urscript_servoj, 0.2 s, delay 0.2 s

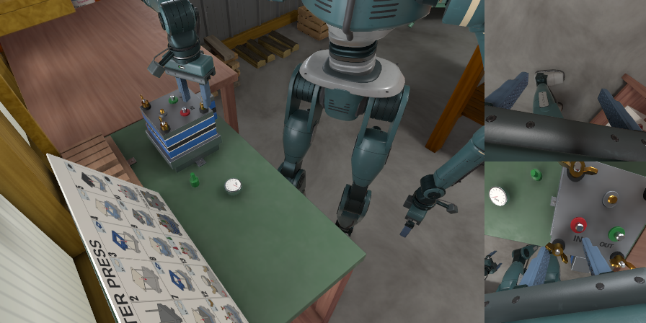R joints 60 72 -60 126 -96 96 52, 353 -296 1037, 0 0 -100, -1 -100 0, 52. L joints 6 35 -93 50 -162 15 -25, 96 327 495, -1 -1 -100, 99 -17 0, 110. Torso joints 487. Camera 853 134 1533, -55 -35 -75, -46 88 -7
servoj([1.0497, 1.2505, -1.0490, 2.1989, -1.6806, 1.6838, 0.9079]) # right
rq_move(135) # right
servoj([0.1101, 0.6053, -1.6286, 0.8741, -2.8240, 0.2700, -0.4297]) # left
rq_move(0) # left
set_torso([0.487])

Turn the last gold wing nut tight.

servoj([1.0485, 1.2825, -1.0425, 2.1110, -1.6853, 1.6659, 0.5637]) # right
servoj([0.1098, 0.6058, -1.6277, 0.8755, -2.8253, 0.2713, -0.4291]) # left
